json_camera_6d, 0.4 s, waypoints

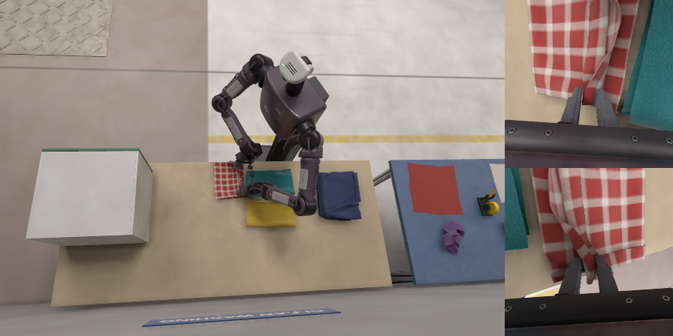R -99 -21 1941, -57 40 71, -81 -15 -57, 20. L -79 148 1885, -59 18 79, 81 15 57, 19. Base. Camera 2686, 10 -33 -94
{"right": {"position": [-0.099, -0.021, 1.941], "rotation": [0.124, 0.902, -0.413, -0.810, -0.148, -0.568], "gripper": 0.020}, "left": {"position": [-0.079, 0.148, 1.885], "rotation": [0.020, -0.972, 0.232, 0.808, 0.152, 0.569], "gripper": 0.019}, "base": [0.000, 0.000, 0.000]}

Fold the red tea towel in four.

{"right": {"position": [-0.059, -0.032, 1.917], "rotation": [0.120, 0.899, -0.420, -0.838, -0.135, -0.529], "gripper": 0.020}, "left": {"position": [-0.041, 0.135, 1.860], "rotation": [0.014, -0.974, 0.226, 0.838, 0.135, 0.528], "gripper": 0.019}, "base": [0.000, 0.000, 0.000]}
